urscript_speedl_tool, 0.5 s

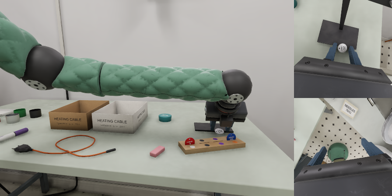R 263 10 151, 0 100 0, 66 0 -75, 110. L 245 229 595, 13 77 63, 98 0 -21, 38. Camera 253, -1 20 98, 100 3 0

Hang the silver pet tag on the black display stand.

speedl(in_tool([0.000, 0.000, 0.000, 0.00, 0.00, 0.00]), a=5) # right
rq_move(0) # right
speedl(in_tool([-0.002, 0.001, 0.011, 0.00, 0.00, 0.00]), a=5) # left
rq_move(167) # left
